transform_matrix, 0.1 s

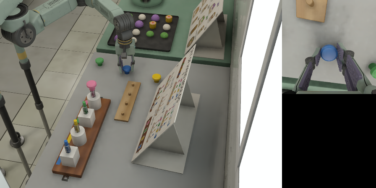R 683 72 31, 0 0 -100, -99 -17 0, 37. Base. Camera 1043 -1157 1081, -17 70 -69, 98 21 -2
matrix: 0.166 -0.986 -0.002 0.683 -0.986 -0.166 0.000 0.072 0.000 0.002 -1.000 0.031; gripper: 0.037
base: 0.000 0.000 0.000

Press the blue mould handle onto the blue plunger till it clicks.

matrix: 0.166 -0.986 -0.001 0.684 -0.986 -0.166 -0.001 0.064 0.001 0.001 -1.000 0.057; gripper: 0.028
